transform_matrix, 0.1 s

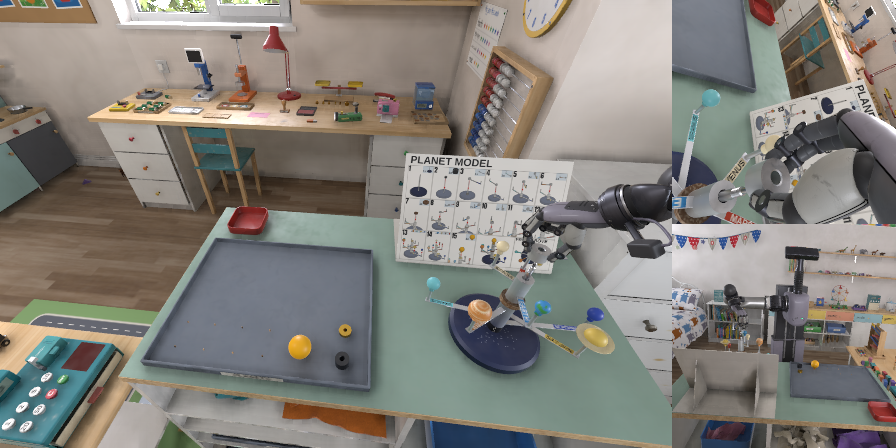R 438 -414 1070, 0 0 -100, 86 51 0, 22, tips 13 22 104, 20 56 106, 4 56 106, -8 34 51. Base. Head -8 41. Camera 133 -15 1440, 75 -10 -65, -14 -99 0
matrix: -0.507 0.862 -0.004 0.438 0.862 0.507 0.003 -0.414 0.005 -0.002 -1.000 1.070; gripper: 0.022; thumb: 0.013 0.022 0.104; index: 0.020 0.056 0.106; middle: 0.004 0.056 0.106; ring: -0.008 0.034 0.051
base: 0.000 0.000 0.000
head: -0.139 0.714

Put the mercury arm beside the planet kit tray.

matrix: -0.566 0.824 -0.004 0.468 0.824 0.566 0.004 -0.374 0.005 -0.001 -1.000 1.095; gripper: 0.007; thumb: 0.014 0.043 0.097; index: 0.018 0.044 0.102; middle: 0.004 0.044 0.101; ring: -0.008 0.034 0.049
